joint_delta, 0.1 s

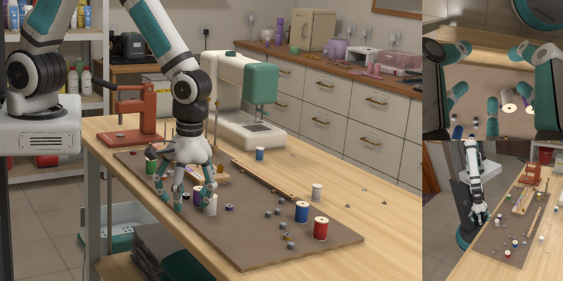R joints 40 20 121 0 39 -101, 397 -282 896, 0 0 -100, 47 88 0, 81, tips 0 -55 147, 43 -14 147, 26 37 147, -27 37 147, -43 -14 147. Torso joints 653. Camera 179 -1447 1410, 21 93 -31, 98 -21 5

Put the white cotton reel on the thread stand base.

R467507494500499578481t500510500i489504500m493491500r507491500l511504500
